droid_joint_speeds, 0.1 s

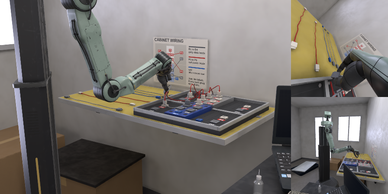R joints -30 10 102 37 -70 -64, 513 400 95, 32 26 -91, -2 96 27, 10, tips 20 35 149, 22 73 150, 9 54 76, -14 51 68. Torso joints 731. Base. Camera 111 -1481 531, 15 96 -24, 99 -16 -2

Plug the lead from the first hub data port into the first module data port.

[0.13, 0.17, -0.21, 0.24, -0.14, -0.91, 1.00, 0.000, 0.000, 0.000, 0.000, 0.000, 0.000, 0.000, 0.000, 0.000, 0.000, 0.000, 0.000, 0.000, 0.000, 0.000, 0.00]
